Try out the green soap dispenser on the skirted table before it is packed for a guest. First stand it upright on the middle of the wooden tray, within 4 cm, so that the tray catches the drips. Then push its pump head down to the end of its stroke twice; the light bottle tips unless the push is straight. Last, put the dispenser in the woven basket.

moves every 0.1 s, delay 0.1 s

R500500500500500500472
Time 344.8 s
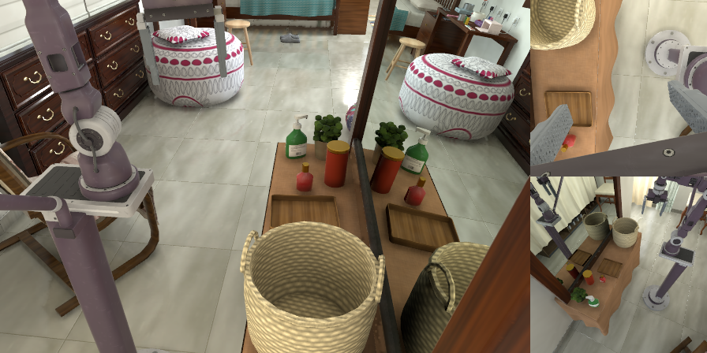C533 R466565424505600496402504482110e402512432

R503504510499497500500
R508511525496492499500
R513518540494488499500
R515521547494485498500
R516522551494484498500
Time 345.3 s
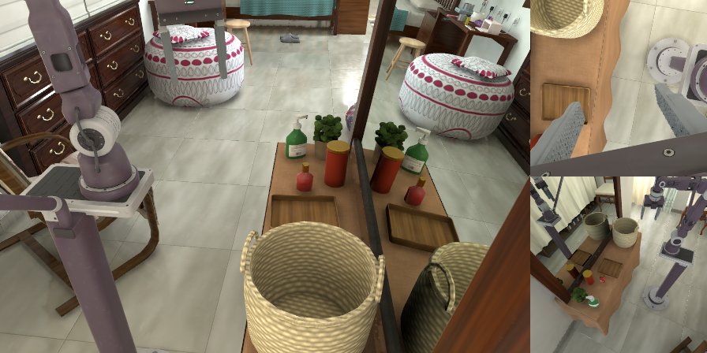C533 R470570434506599490404503471082e403511433

R517522552494484497500
R517522552495484497500
R517522552495484496500
R517522553495484496500
R517522553495484496500
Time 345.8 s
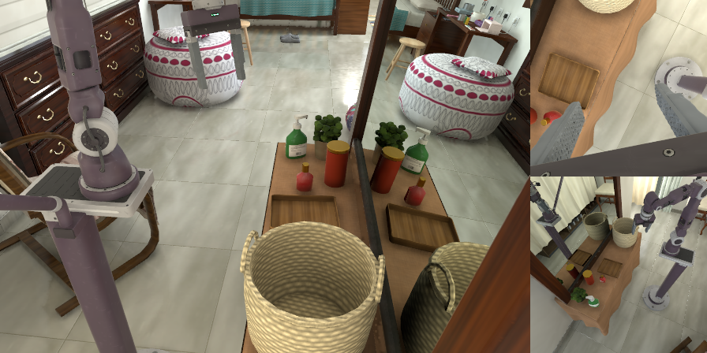C533 R478581459515597482416502446082e415511436

R518522553496484496500
R518522553496483495500
R518523553496483494500
R518522554496484494500
R519522554496484494500
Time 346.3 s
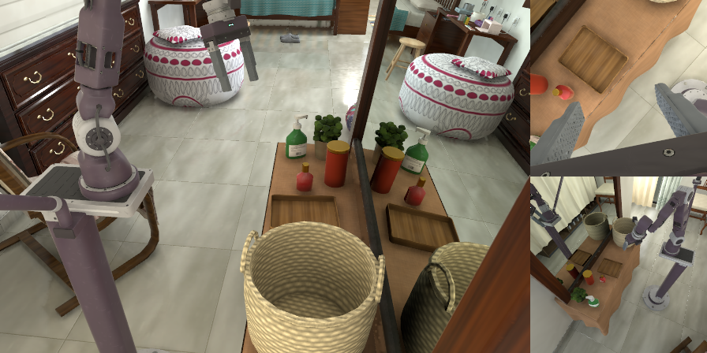C533 R487592485527594478434501425082e432515447

R519522553497484494500
R519523554497484493500
R519523554498483493500
R519523553498483493500
R519524552498484493500
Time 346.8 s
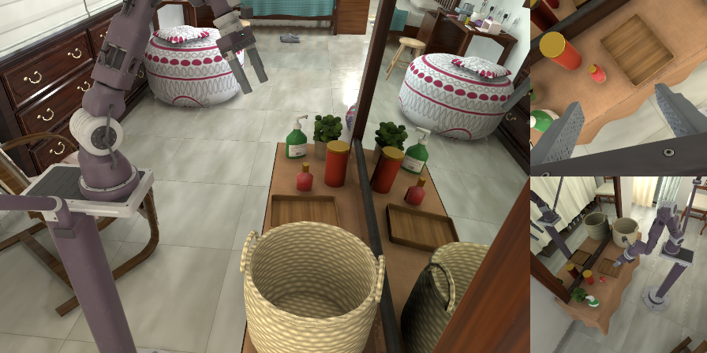C533 R496603511542589481457501410082e446525465

R520525553498484492500
R521527553499483492500
R521528551499483492500e514534529
R522530550499483492500e516537527
R522532548500483491500e515538524
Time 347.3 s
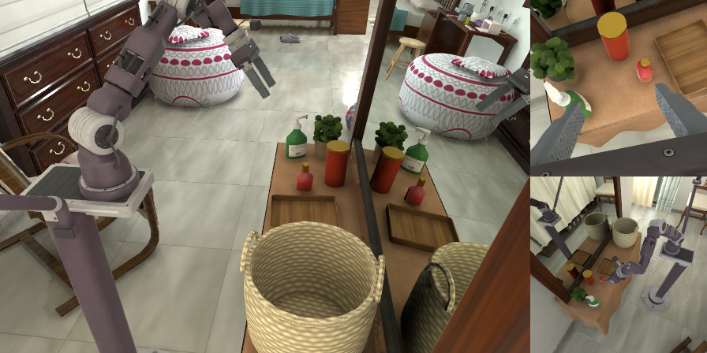C533 R505616536555583490482500402082e453540482

R522534546501483491500e515539520
R523537542501483492500e514539517
R524540537501484492500e513539515
R521538528501486493500
R518535518501489494500
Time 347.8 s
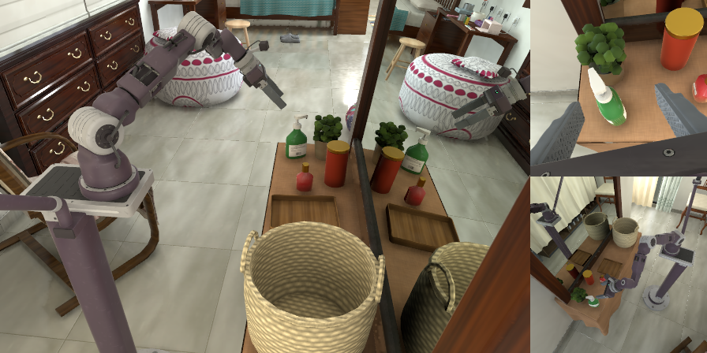C533 R516634556566575505509499400082e459561493

R512524510501492496500
hold
hold
hold
hold
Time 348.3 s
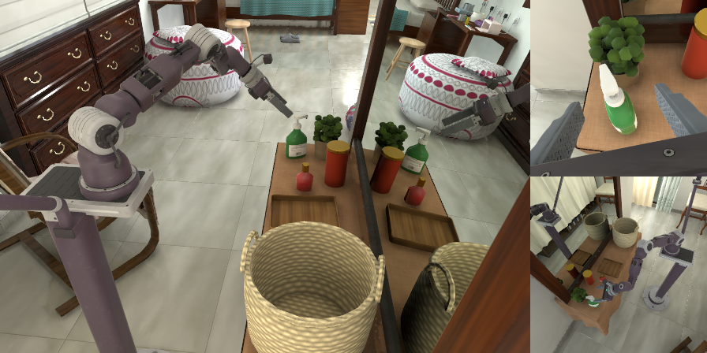C533 R520642560568572512518499402082e462568495

R501502500501500500492
R505512502501498500500
R509525505500495500500
R513537507500493500500
R516544509500492500500
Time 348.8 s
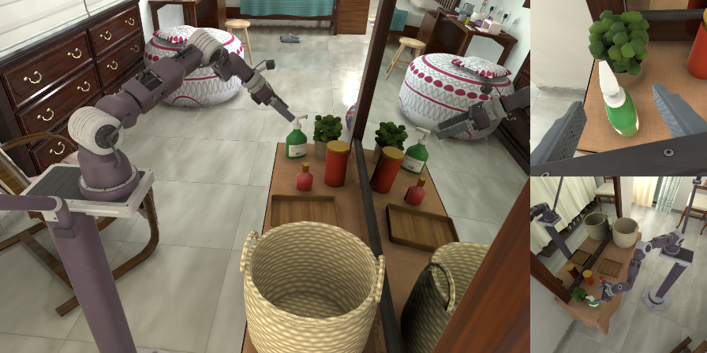C533 R523650561568572516523500403074e464574496

R518548508500493500500
R518549508500494500500
R517544507501496499500
R515538506
R511528504
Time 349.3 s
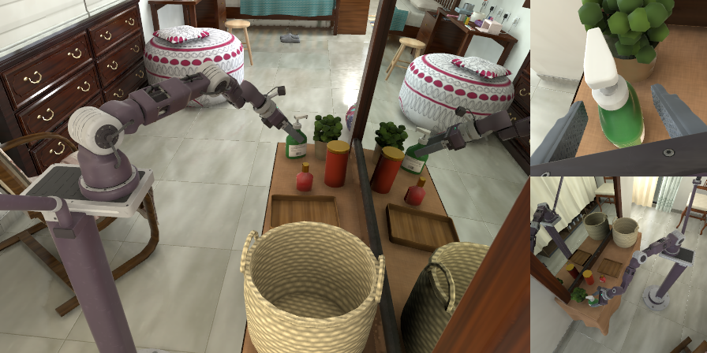C533 R531671564566572521530500405074e466592498

R507520503500499500463
R505511502
R503505502
R501501501
hold
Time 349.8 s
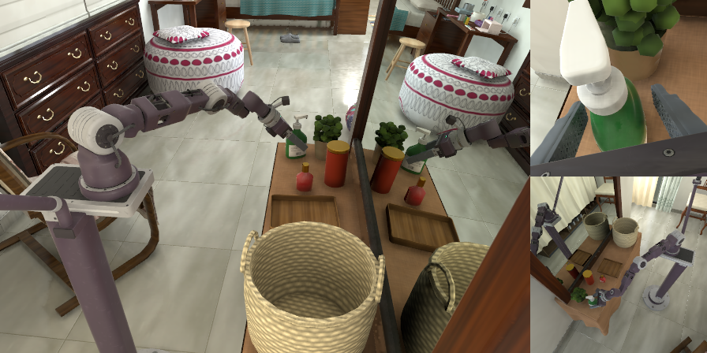C533 R534678566566572521531500405058e463605499

hold
hold
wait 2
R500486498
R500469496e513464493
R501452491500501500500e516448488
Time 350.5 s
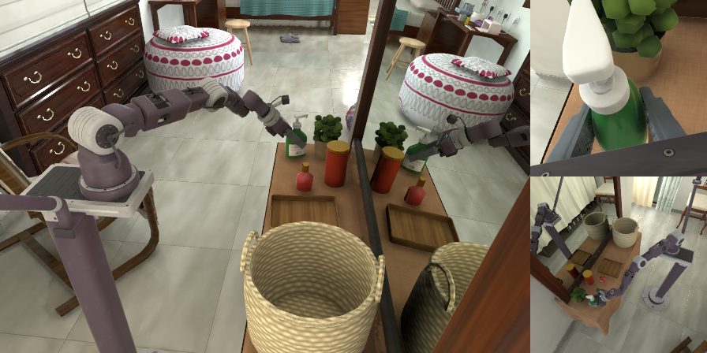C533 R533675565566572521531500405049e464603499

R500447485500502500500e514442484
R500447473500504500500
R500454462500505500500
R501466451500507500500
R501478444499508500500
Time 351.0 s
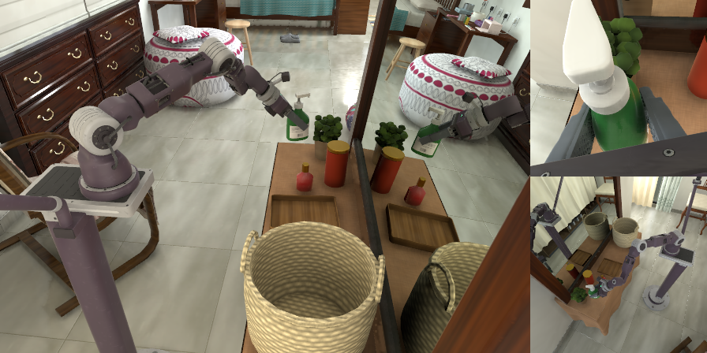C533 R533651551568571518525501403049e472570487

R501489439499509501500e511466468
R501496438499509501500
R501499437499509501500
R500499437499509500500
R500500437500509500500
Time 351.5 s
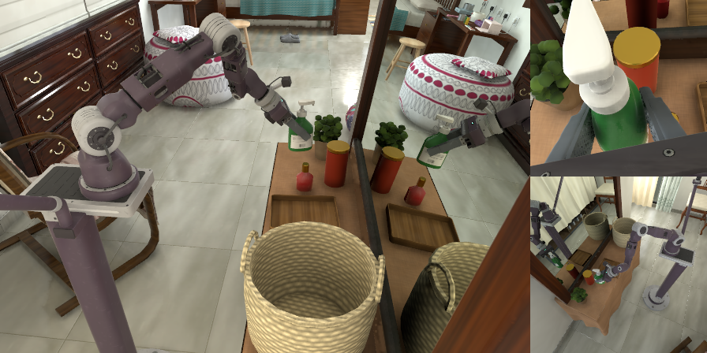C533 R533648521569572508511500401049e476556471

R500500437500509500500
R501502437499509501500
R501504438499508500500
R501512440499508500500e513501469
R500521445499508500500
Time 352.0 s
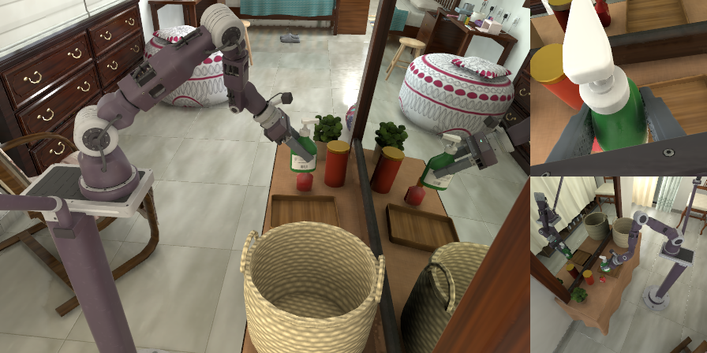C533 R533650491570572499498500400049e480550455

R500534454499507501500
R500540465500505500500
R499539477500503500500
R499531487
R499518494
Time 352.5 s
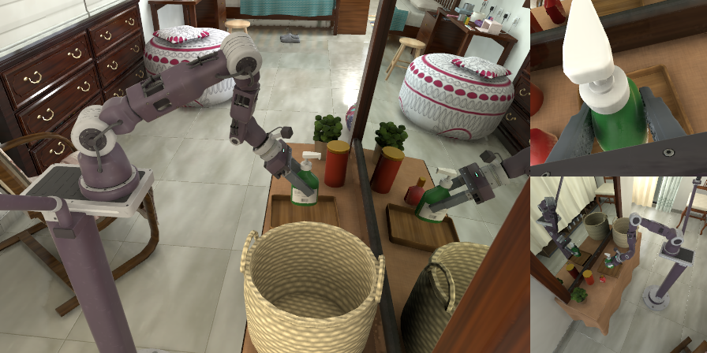C533 R533667475570572493490500400049e489564449

hold
hold
R500499500
hold
R500504500
R500512500
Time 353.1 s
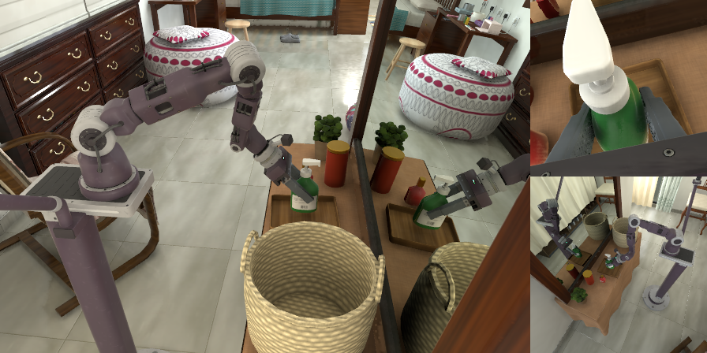C533 R533669474569572493490500400049e490566448

R500518500
R500516500
R499512500
R499508500
R500505500500501500525
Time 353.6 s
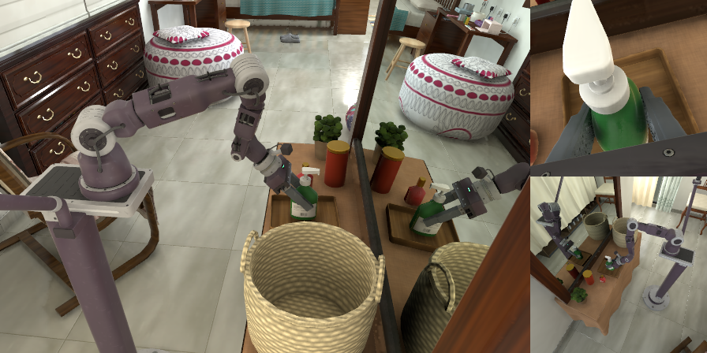C533 R533677475569572493490500400049e492573449

hold
hold
hold
hold
hold
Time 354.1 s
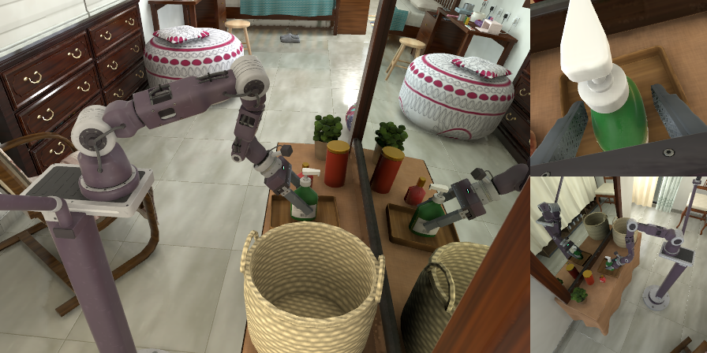C533 R533677474569572493489500401074e492574450

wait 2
R500485500
R499468500
R499453500
R497448500
R496446501
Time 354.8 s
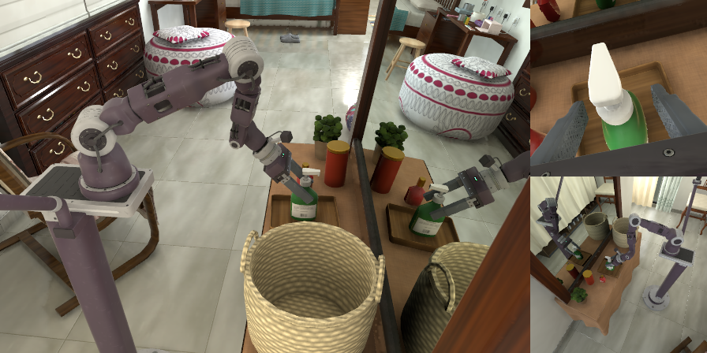C533 R532664474569572493490500401074e489564449

R495448501500500500460
R495455501500500500460
R495466500500500500460
R497480500
R499492500499500500460
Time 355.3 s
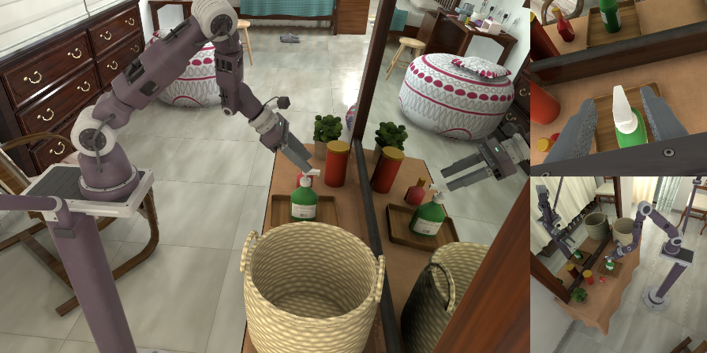C533 R530642475569572493490501401033e475541446

R500499501499500500467
hold
hold
hold
hold
R502508499
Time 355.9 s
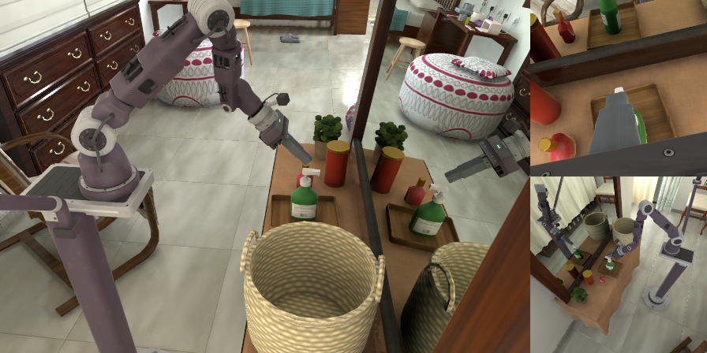C533 R530642475569572493490500401000e475540447

R504516498
R504521498
R502519500
R500515500
R500512500
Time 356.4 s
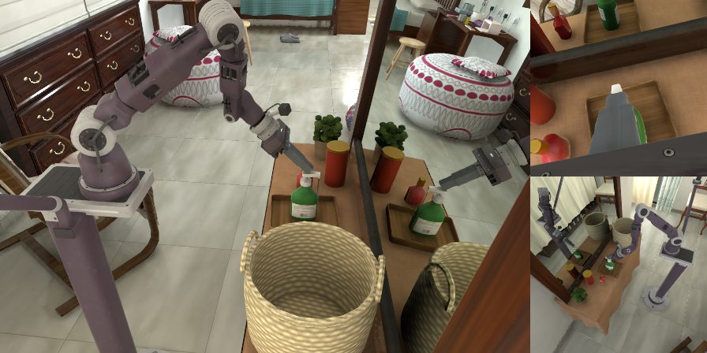C533 R531648475570572493490500401000e479546447

R500510500
R500507500
R500501499
R500493499
R500488500
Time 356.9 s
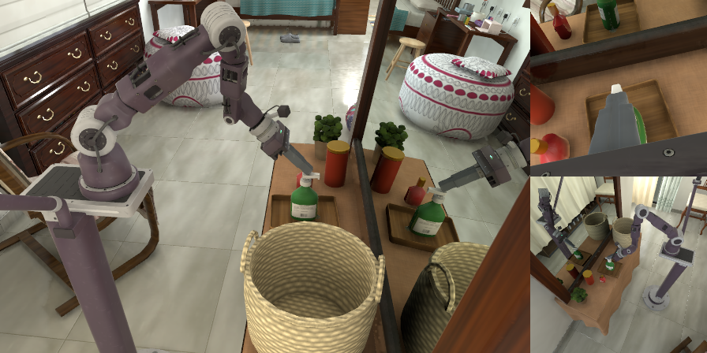C533 R531648474570571493490500401000e479546447

R500487500
R500494500
R501502500
R500511500
R500515500
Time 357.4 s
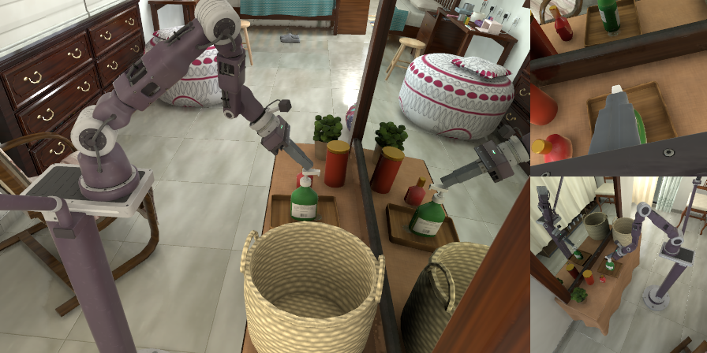C533 R531646474569572493490500401000e478544447

R500514500
R500513500
R500510500
R500507500
R499501499
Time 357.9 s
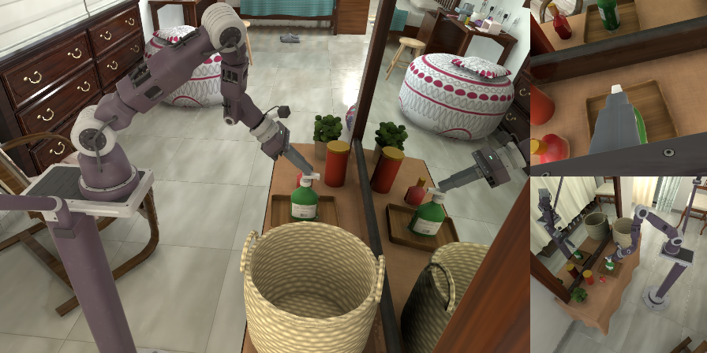C533 R531649475570571493490500401000e481548447

R500493500
R500485500501500503500
R500481500501500505540
R499487499501500510540
R499494500501500515540
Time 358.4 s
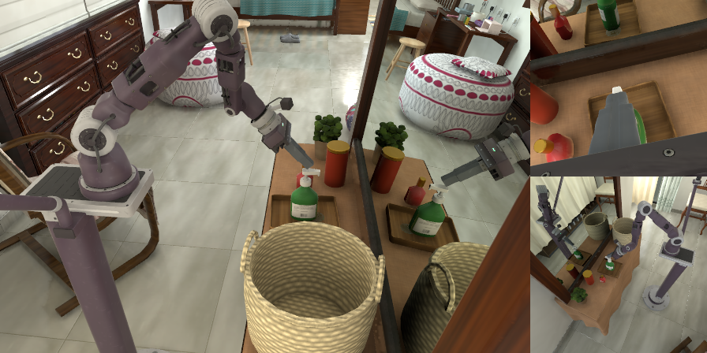C533 R531643474565576493490500401000e475540445

R499500500501500517540
R498500501501499518540e491491503
R499500501502499517540e494495504
R499499500502500517529e501501500
R499500501502500517500
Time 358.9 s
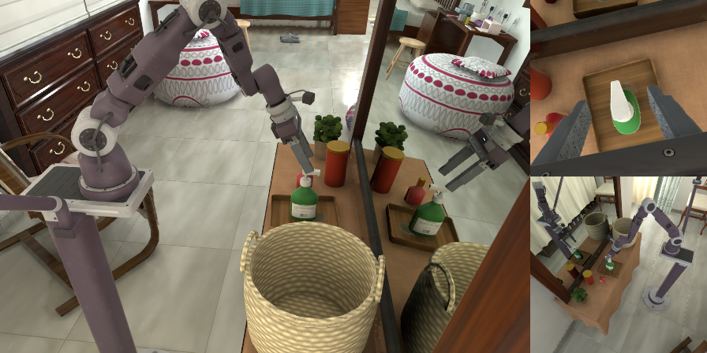C533 R531643474543590496491500400074e471537446

R496501501501499518500
R496501500501499516500
R496500500501500513500
hold
R499500500500500503500
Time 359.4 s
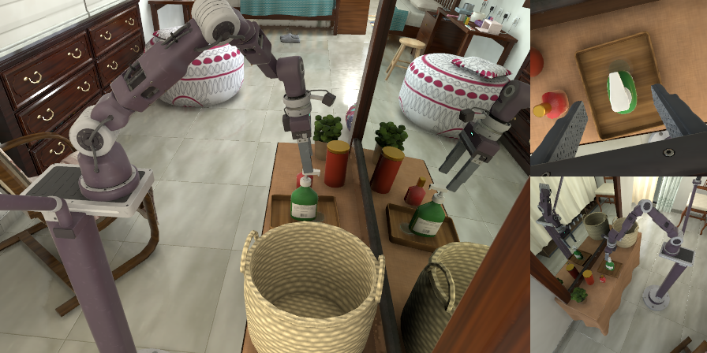C533 R529643475519598498491500400075e478542440

hold
hold
hold
R500514500
R500528500
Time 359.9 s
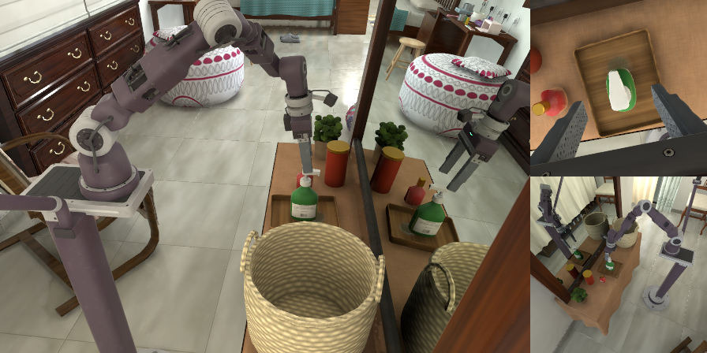C533 R529644475517598498491500400075e479544440

R500542500
R500548500500501500500
R500548500
R500542500
R500532500
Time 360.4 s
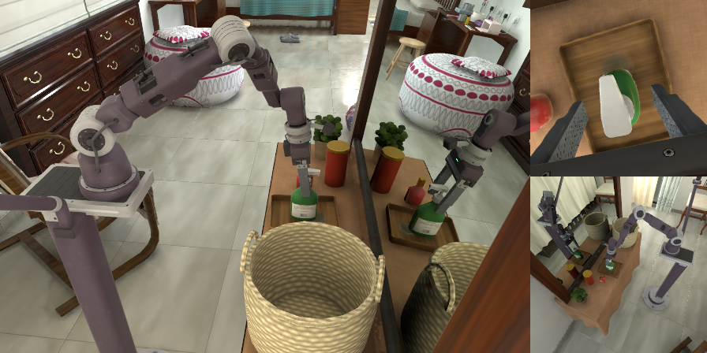C533 R529666475517599498490500400075e486555445

R500523500500500499462
R500512500
R500505500
hold
R500501500
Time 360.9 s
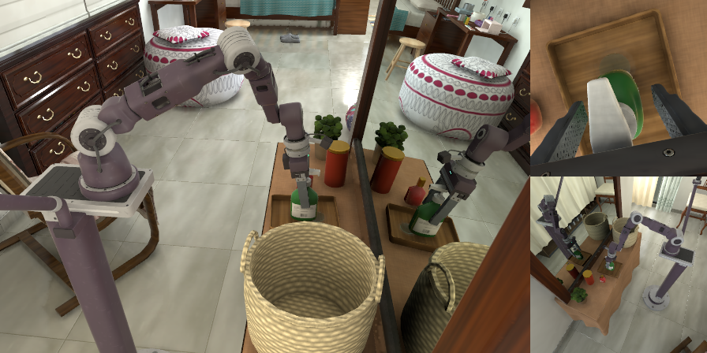C533 R529673475518598498490500400056e487559448

hold
hold
hold
hold
R500486499
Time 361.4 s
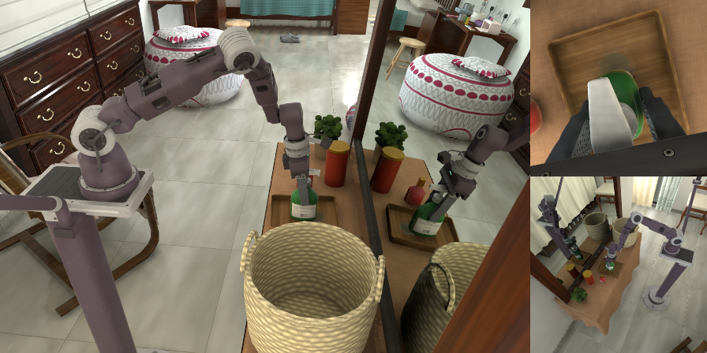C533 R529673475518598498490500400048e487559448

R500470498
R500454497
R500445496
R500441495
R500440493
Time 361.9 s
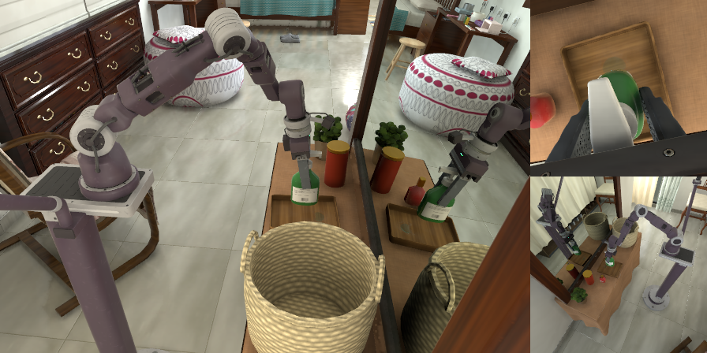C533 R529654473518598498490500400048e483549443

R500442488
R500443483
R500447474
R499452466
R499460457
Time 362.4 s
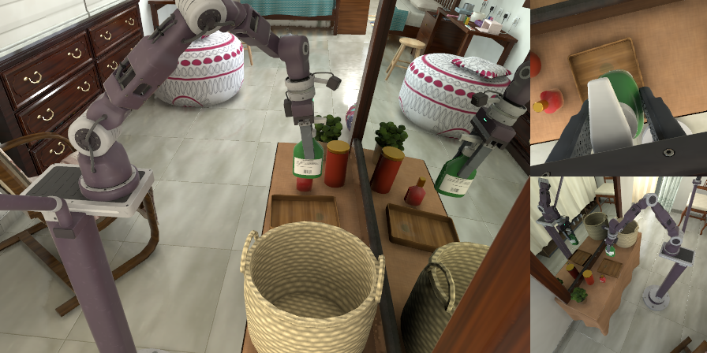C533 R529625463518598498490500400048e470534431

R499469451
R499478445
R499486443
R499492441
R498496441
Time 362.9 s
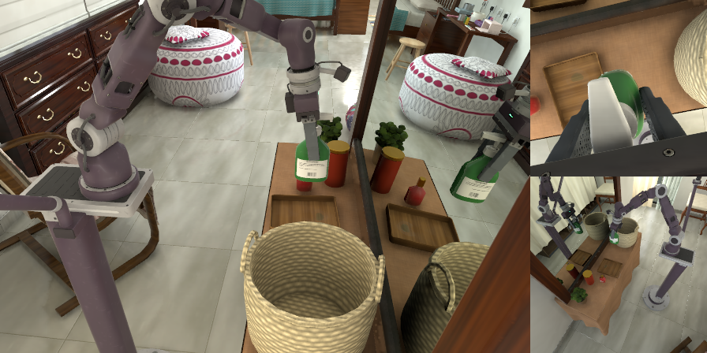C533 R528615437517598499490500400048e461528417

R498498441
R498499441
R498499441
R498499440
R499498441
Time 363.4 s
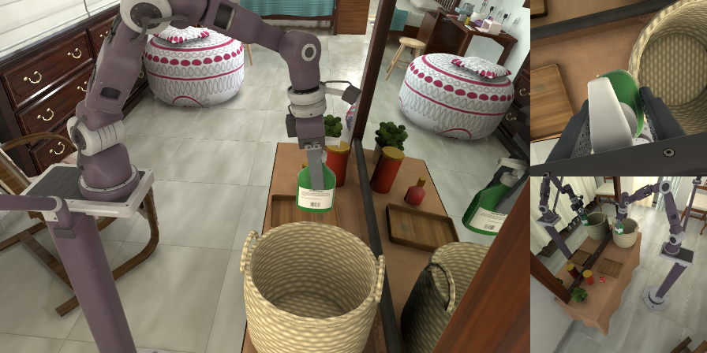C533 R527615408517598499490500400048e456529403

R498499441
R498499442
R498500445
R499499456
R499499467e498512481
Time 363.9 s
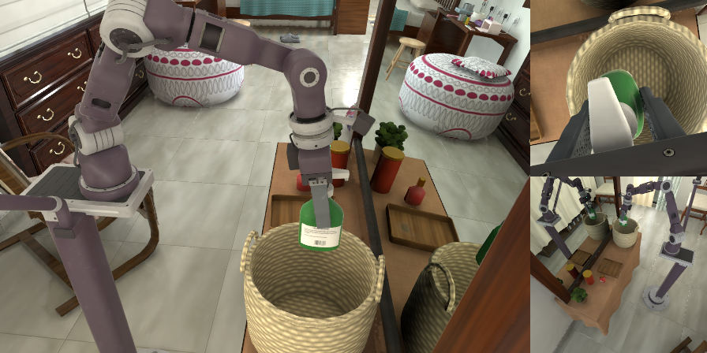C533 R526615381517599499490501400048e453534391

R500499482
R500499493
hold
hold
hold
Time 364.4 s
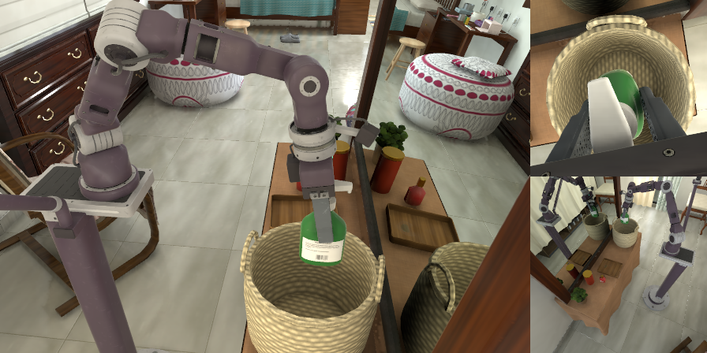C533 R526615376517598498490500400048e453536388

hold
hold
hold
hold
hold
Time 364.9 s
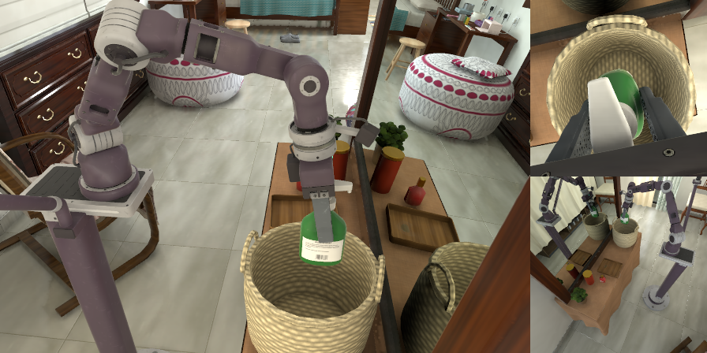C533 R526615377517598498490500400048e453536388

hold
hold
hold
hold
hold
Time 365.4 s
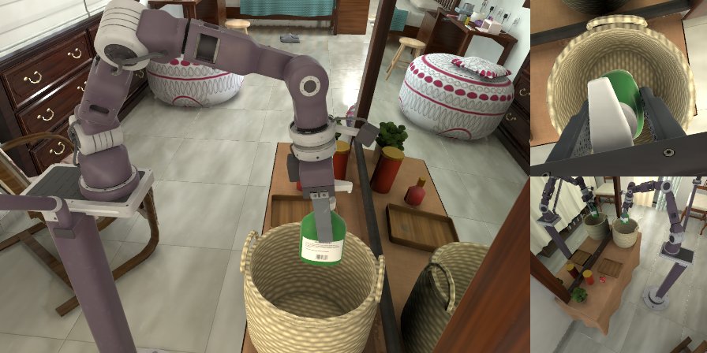C533 R526615377517598498490500400048e453536388

R500511501
R499523503
R499536504
R499542504
R499548503
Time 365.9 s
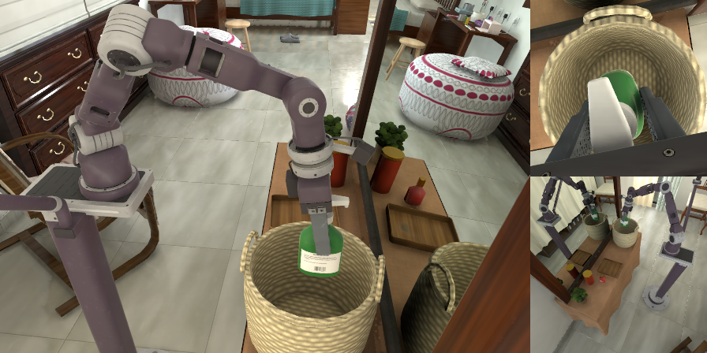C533 R525625378517598498490500400048e454538387

R499550501
R500552500
R500552500
R500551501
R499549500
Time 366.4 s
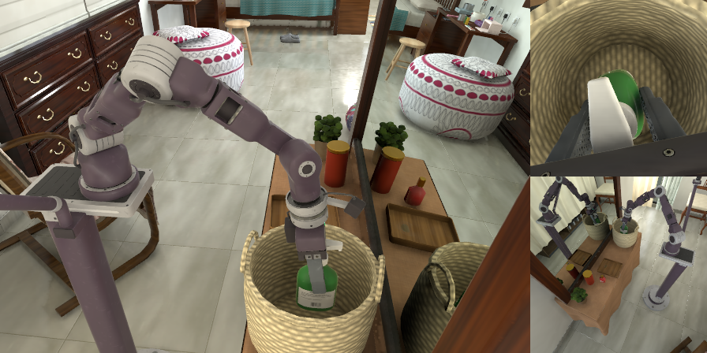C533 R525651378517598498490500400048e461547383

R499543500
R500535500
R500526500
R500519500
R500511500
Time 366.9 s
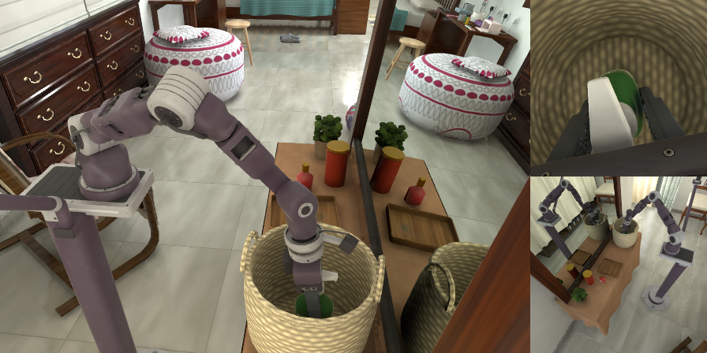C533 R525669378517598498490500400048e469557383

R500507500500500500526
R500503500
hold
hold
hold
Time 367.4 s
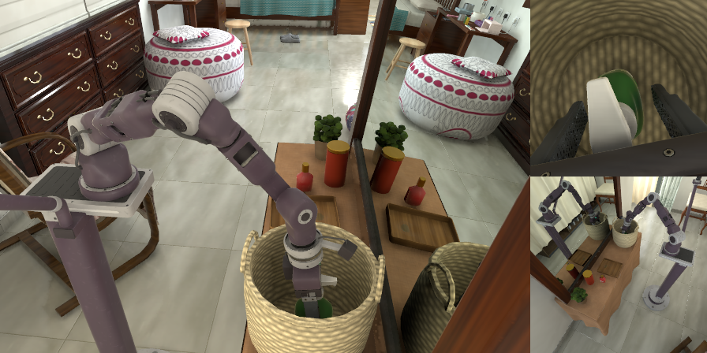C533 R525672378517598498490500400074e471559383

hold
hold
hold
R500483500
R500465500
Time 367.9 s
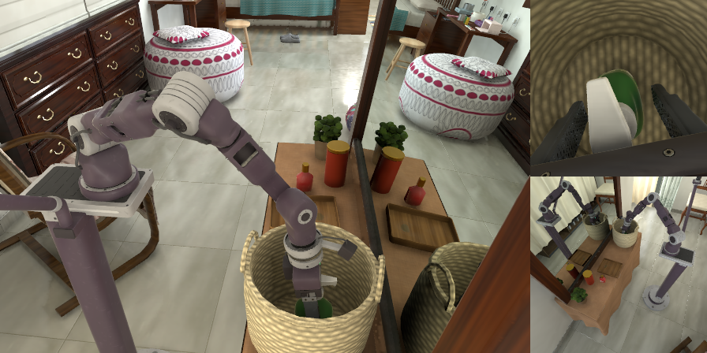C533 R525670378517598498490500400074e470558383

R500450500
R499444500
R496441500
R493440501
R489442501
